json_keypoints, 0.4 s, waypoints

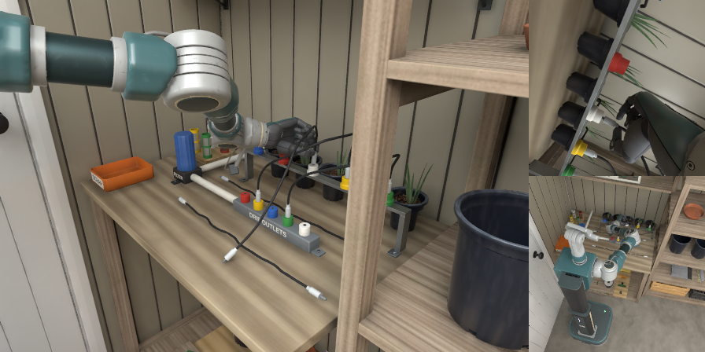R 750 -157 151, 45 -85 -26, 88 47 0, 5, tips 15 33 105, 18 63 108, 7 43 68, -10 41 60, -22 40 53. Base. Camera 112 -748 480, 57 71 -41, 78 -63 -2
{"arm": {"points": [695.4, -54.8, 183.0, 739.0, -162.8, 151.5, 761.0, -151.0, 151.5], "thumb": [14.5, 33.1, 105.4], "index": [17.7, 63.3, 108.4], "middle": [6.8, 43.0, 68.0], "ring": [-9.7, 41.4, 59.6], "little": [-21.6, 40.0, 53.3]}, "base": [0.0, 0.0, 0.000]}

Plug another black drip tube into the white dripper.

{"arm": {"points": [694.6, -54.8, 184.0, 740.4, -161.7, 152.6, 758.0, -152.2, 152.6], "thumb": [17.6, 35.5, 106.4], "index": [18.8, 56.9, 107.4], "middle": [6.6, 43.8, 74.4], "ring": [-9.7, 40.0, 66.1], "little": [-21.4, 39.3, 59.7]}, "base": [-0.2, 0.1, -0.001]}
